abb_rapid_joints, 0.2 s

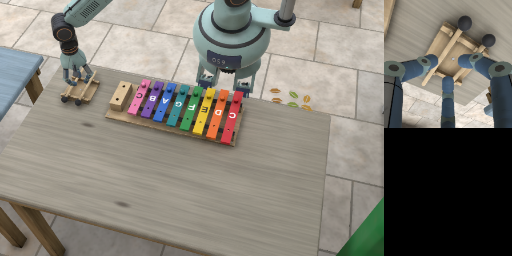R joints 53 51 70 8 54 31, 355 -503 89, -1 0 -100, 3 -100 0, 31, tips 0 -24 146, 20 12 146, -20 12 146. Torso joints 264. Base. Camera 1298 193 1235, -58 -15 -80, -26 97 0
MoveAbsJ [52.9,51.0,70.0,8.0,54.4,31.0], vmax, fine, tool0;
g_MoveTo 31.5;
Set_thumb [0.0,-23.8,146.3];
Set_index [20.5,12.2,146.3];
Set_middle [-20.5,11.8,146.4];
Set_torso [264.3];
Set_base [0.0,0.0,0.0];

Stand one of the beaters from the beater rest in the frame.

MoveAbsJ [52.9,51.3,69.5,7.7,54.0,33.3], vmax, fine, tool0;
Set_thumb [0.0,-23.6,146.3];
Set_index [20.5,12.3,146.2];
Set_middle [-20.7,12.1,146.6];
Set_base [0.1,0.0,0.0];
